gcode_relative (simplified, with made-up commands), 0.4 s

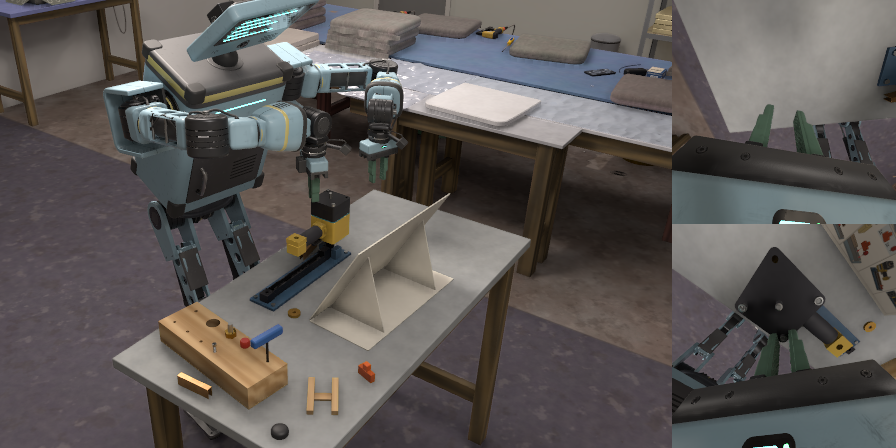R 402 38 200, 0 1 -100, 89 -45 0, 15. L 361 338 146, 1 0 -100, -16 -99 0, 29. Base. Camera 1638 -1111 1042, -62 62 -48, 70 71 2

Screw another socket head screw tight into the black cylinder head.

T1 G91 G1 X-0.1 Y0.0 Z0.9 A0.0 B0.0 C-27.5 S2.3
